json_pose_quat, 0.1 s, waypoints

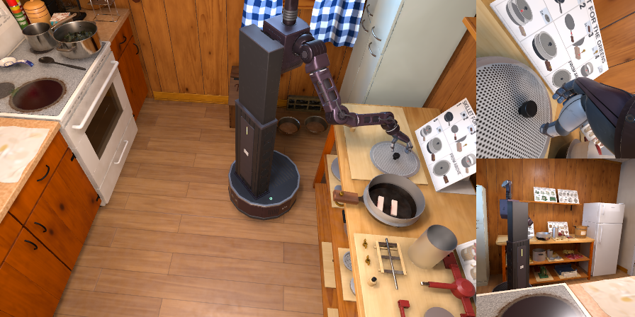R 367 -606 101, -15 -34 -93, 72 -68 14, 50, tips 12 8 105, 18 70 105, 4 71 105, -10 71 102, -23 73 92. Base. Camera -918 -1077 1352, 35 54 -77, 84 -54 0
{"arm": {"position": [0.367, -0.606, 0.101], "rotation": [0.132, 0.905, 0.380, -0.137], "gripper": 0.050, "thumb": [0.012, 0.008, 0.105], "index": [0.018, 0.070, 0.105], "middle": [0.004, 0.071, 0.105], "ring": [-0.010, 0.071, 0.102], "little": [-0.023, 0.073, 0.092]}, "base": [0.000, 0.000, 0.000]}

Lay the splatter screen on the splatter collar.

{"arm": {"position": [0.383, -0.602, 0.094], "rotation": [0.125, 0.897, 0.402, -0.136], "index": [0.019, 0.070, 0.105]}, "base": [0.000, 0.000, 0.001]}
